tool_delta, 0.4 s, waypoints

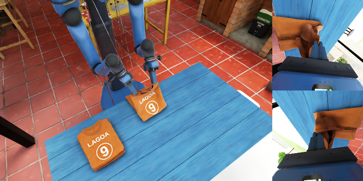R -63 725 555, 48 79 -38, -36 57 74, 3. L 59 731 637, 15 79 -60, 52 -58 -63, 4. Base. Camera 1676, -6 79 61, 100 7 0

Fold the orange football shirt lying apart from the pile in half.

R499501498500500500497 L500499497500500500502 B499500500
